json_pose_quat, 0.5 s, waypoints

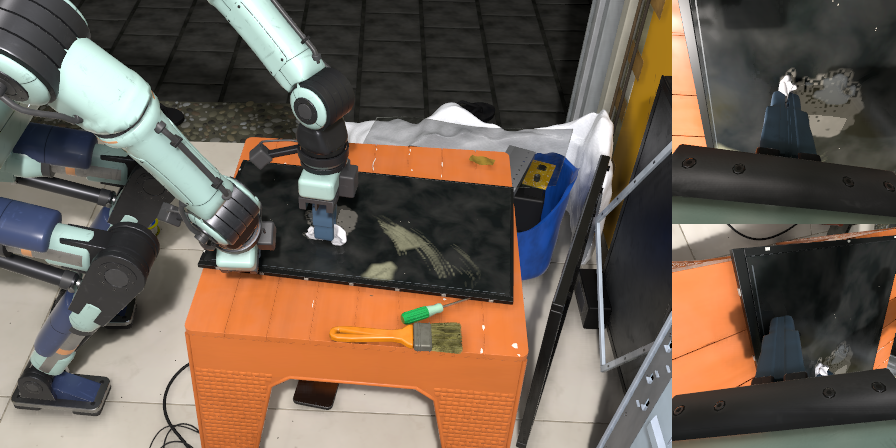R 358 -107 385, 0 58 -82, 0 82 58, 0. L 463 -58 387, 1 0 -100, 17 98 1, 2. Camera 530 -934 1158, -4 75 -65, 100 6 0
{"right": {"position": [0.358, -0.107, 0.385], "rotation": [0.001, 0.003, -0.953, -0.303], "gripper": 0.000}, "left": {"position": [0.463, -0.058, 0.387], "rotation": [0.003, 0.087, 0.996, 0.003], "gripper": 0.002}}

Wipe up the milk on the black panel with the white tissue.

{"right": {"position": [0.357, -0.108, 0.381], "rotation": [0.002, 0.002, -0.954, -0.299]}, "left": {"position": [0.467, 0.010, 0.387], "rotation": [0.000, 0.084, 0.996, 0.004], "gripper": 0.000}}
